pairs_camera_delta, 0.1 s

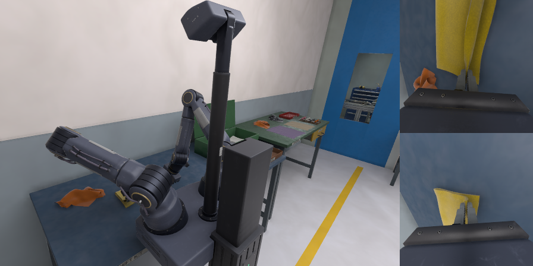R -197 292 1224, -41 72 56, 61 67 -42, 5. L -366 335 1074, -36 71 60, 64 66 -40, 4. Base. Camera 1523, 6 -94 -33

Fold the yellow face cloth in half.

R: position x=+1 y=+3 z=+0 rotation rx=-0.3 ry=+0.2 rz=-0.6 grip=+2 | L: position x=+1 y=+3 z=-1 rotation rx=-0.3 ry=+0.2 rz=-0.7 grip=+10 | base forward=+0 left=+0 turn_left=+0.0
